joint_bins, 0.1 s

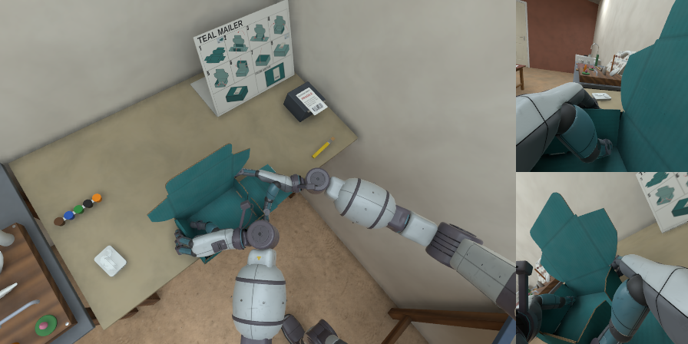R joints 20 35 -29 90 108 -32 -6, 623 -100 45, -6 92 -38, 100 8 5, 119, tips 20 -37 137, 30 153 136, 6 145 145. L joints 25 7 -42 92 -52 -99 137, 655 106 36, 71 19 -68, 6 -97 -21, 31, tips 22 -30 153, 30 -82 155, 6 -82 154. Torso joints 551. Base. Camera 456 173 950, 22 -37 -90, -62 -76 16

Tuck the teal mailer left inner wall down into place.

128 128 128 128 128 128 128 255 128 128 128 128 128 128 128 128 128 127 129 129 131 131 130 128 64 128 128 128 128 128 128 128 128 128 128 128 128 128
